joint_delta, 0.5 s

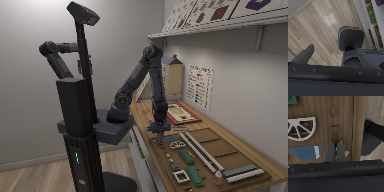R joints 71 16 -43 128 42 27 -2, -29 -473 914, 0 0 -100, -58 81 0, 4. L joints -6 -9 -4 99 -21 91 2, 321 310 1231, 0 0 -100, 0 -100 0, 110. Torso joints 588. Base. Camera -807 -672 1471, 89 34 -32, 34 -94 -3

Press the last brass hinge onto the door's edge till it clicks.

R388438430499362522659496 B500500500
